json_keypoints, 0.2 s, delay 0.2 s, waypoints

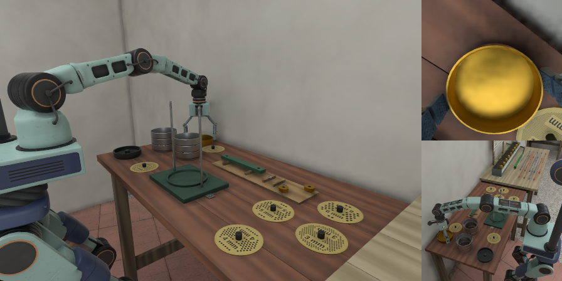R 699 185 21, 0 0 -100, 76 -65 0, 127. Base. Camera -38 -861 373, 59 76 -27, 79 -61 -2
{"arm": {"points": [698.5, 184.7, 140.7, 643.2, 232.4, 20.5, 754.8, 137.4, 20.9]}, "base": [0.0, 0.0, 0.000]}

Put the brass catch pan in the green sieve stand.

{"arm": {"points": [698.7, 184.9, 142.7, 650.0, 226.7, 22.6, 747.9, 143.0, 22.8]}, "base": [0.3, 0.4, 0.000]}
